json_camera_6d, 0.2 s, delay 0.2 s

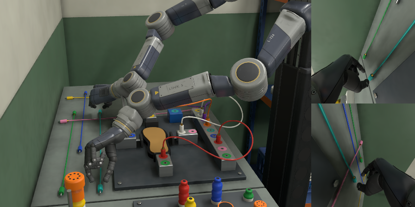R -222 11 1448, -17 34 92, -98 -3 -17, 12, tips 15 28 124, 15 65 125, 7 44 74, -10 40 66, -21 39 60. L -153 199 987, 0 97 -24, 99 4 16, 11, tips 15 -28 124, 15 -66 125, 6 -43 74, -10 -41 66, -21 -39 60. Base. Camera 593, 0 -93 -38
{"right": {"position": [-0.222, 0.011, 1.448], "rotation": [0.026, 0.939, -0.343, -0.985, -0.034, -0.169], "gripper": 0.012, "thumb": [0.015, 0.028, 0.124], "index": [0.015, 0.065, 0.125], "middle": [0.007, 0.044, 0.074], "ring": [-0.010, 0.040, 0.066], "little": [-0.021, 0.039, 0.060]}, "left": {"position": [-0.153, 0.199, 0.987], "rotation": [-0.164, 0.239, 0.957, 0.986, 0.040, 0.159], "gripper": 0.011, "thumb": [0.015, -0.028, 0.124], "index": [0.015, -0.066, 0.125], "middle": [0.006, -0.043, 0.074], "ring": [-0.010, -0.041, 0.066], "little": [-0.021, -0.039, 0.060]}, "base": [0.000, 0.000, 0.000]}

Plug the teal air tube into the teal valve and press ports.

{"right": {"position": [-0.222, 0.033, 1.457], "rotation": [0.015, 0.939, -0.342, -0.986, -0.044, -0.164], "gripper": 0.001, "thumb": [0.016, 0.038, 0.122], "index": [0.017, 0.057, 0.123], "middle": [0.007, 0.044, 0.073], "ring": [-0.010, 0.040, 0.065], "little": [-0.021, 0.040, 0.059]}, "left": {"position": [-0.152, 0.220, 0.995], "rotation": [-0.162, 0.246, 0.956, 0.987, 0.052, 0.154], "gripper": 0.002, "thumb": [0.015, -0.038, 0.122], "index": [0.016, -0.056, 0.123], "middle": [0.006, -0.044, 0.073], "ring": [-0.010, -0.041, 0.065], "little": [-0.021, -0.039, 0.059]}, "base": [0.000, 0.000, 0.001]}
